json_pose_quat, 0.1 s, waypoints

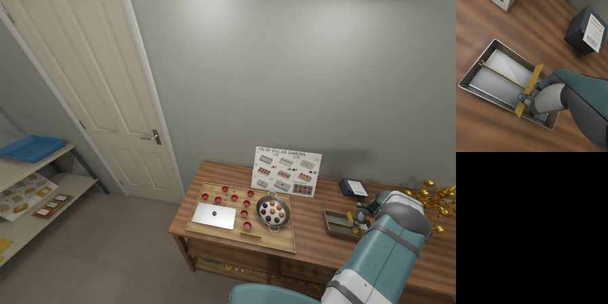R 536 -399 77, -53 10 -84, 81 -23 -54, 0, tips 37 51 119, 21 46 121, 6 40 64. Base. Camera 24 191 890, 76 16 -63, 21 -98 0
{"arm": {"position": [0.536, -0.399, 0.077], "rotation": [0.209, -0.761, -0.585, 0.186], "gripper": 0.000, "thumb": [0.037, 0.051, 0.119], "index": [0.021, 0.046, 0.121], "middle": [0.006, 0.040, 0.064]}, "base": [0.000, 0.000, 0.000]}

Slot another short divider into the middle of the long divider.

{"arm": {"position": [0.535, -0.399, 0.068], "rotation": [0.207, -0.765, -0.582, 0.184], "thumb": [0.031, 0.050, 0.120], "index": [0.021, 0.045, 0.120], "middle": [0.006, 0.041, 0.064]}, "base": [0.000, 0.000, -0.001]}
